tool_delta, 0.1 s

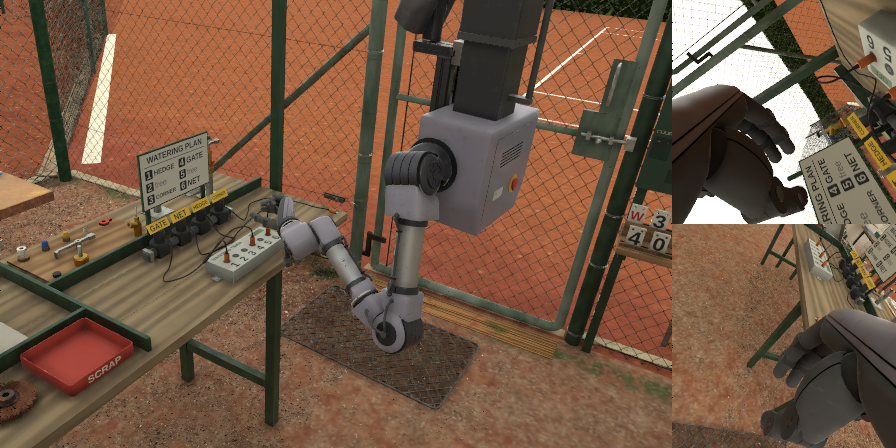R 422 728 1980, 2 100 -3, -77 0 -64, 33, tips 15 23 124, 23 71 125, 5 70 125, -11 40 66, -27 38 59. L -163 687 1375, -88 5 48, -48 9 -88, 33, tips 15 -23 124, 23 -70 125, 5 -71 125, -11 -40 66, -27 -38 60. Base. Camera 893, 3 46 89, 100 -7 0

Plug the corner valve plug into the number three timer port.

R499505501500500500499t500500500i500500500r500500500l500500499 L498503503500500500499t500500500i500499500m500499500r500500500l500500500 B512535532
